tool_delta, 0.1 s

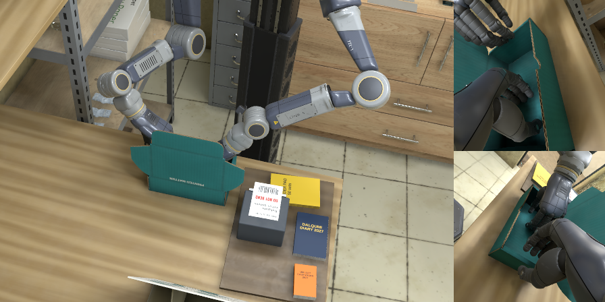R -116 1243 1125, -3 100 -6, 97 1 -25, 25, tips 15 27 124, 21 67 125, 4 67 125, -12 67 121, -28 69 109. L 28 1307 1088, 0 99 -10, 100 1 7, 39, tips 13 -20 124, 20 -74 125, 4 -73 125, -12 -75 122, -27 -76 109. Base. Camera 2174, 5 74 67, 100 -6 0

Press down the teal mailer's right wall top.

R499487500504501500500t500500499i500500500m500500500r500500500l500499500 L500504514499500500485t502494500i500503500m500500500r500500500 B500500500
